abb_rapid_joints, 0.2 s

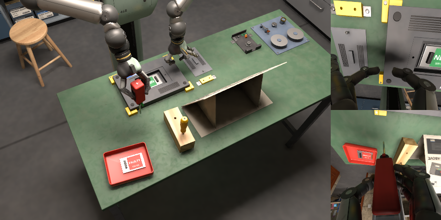R joints 141 37 -125 104 -60 11 58, 638 -198 257, 52 8 -85, -16 99 0, 36, tips 0 -28 144, 23 25 146, 0 26 146, -23 23 147. L joints 134 18 -128 123 -53 24 -81, 427 100 80, -1 5 -100, 1 -100 -5, 24, tips 0 22 129, 23 -103 129, 0 -20 130, -23 -102 129. Torso joints 654. Base. Camera 1280 -410 1183, -47 25 -85, 45 89 1
T_ROB_R: MoveAbsJ [140.8,36.8,-125.0,104.5,-59.5,11.2,57.7], vmax, fine, tool0;
T_ROB_R: g_MoveTo 36.2;
T_ROB_R: Set_thumb [0.0,-28.4,144.2];
T_ROB_R: Set_index [23.0,25.3,146.3];
T_ROB_R: Set_middle [0.0,25.6,146.4];
T_ROB_R: Set_ring [-23.0,23.1,146.7];
T_ROB_L: MoveAbsJ [133.7,17.9,-128.1,122.9,-52.7,24.4,-81.1], vmax, fine, tool0;
T_ROB_L: g_MoveTo 24.4;
T_ROB_L: Set_thumb [0.0,21.9,128.9];
T_ROB_L: Set_index [23.0,-102.7,128.9];
T_ROB_L: Set_middle [0.0,-20.2,130.3];
T_ROB_L: Set_ring [-23.0,-102.2,129.5];
Set_torso [653.8];
Set_base [0.0,0.0,0.0];

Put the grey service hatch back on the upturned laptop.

T_ROB_R: MoveAbsJ [140.9,36.7,-125.0,104.4,-59.6,11.4,57.8], vmax, fine, tool0;
T_ROB_R: g_MoveTo 21.3;
T_ROB_R: Set_thumb [0.0,-5.7,136.6];
T_ROB_R: Set_index [23.0,12.4,142.6];
T_ROB_R: Set_middle [0.0,11.6,142.4];
T_ROB_R: Set_ring [-23.0,12.3,143.7];
T_ROB_L: MoveAbsJ [132.7,29.5,-127.3,127.4,-59.3,21.5,-87.8], vmax, fine, tool0;
T_ROB_L: g_MoveTo 24.5;
T_ROB_L: Set_thumb [0.0,21.6,128.8];
T_ROB_L: Set_index [23.0,-102.3,129.3];
T_ROB_L: Set_middle [0.0,-20.5,130.4];
T_ROB_L: Set_ring [-23.0,-102.2,129.6];
Set_base [0.0,-0.1,0.0];
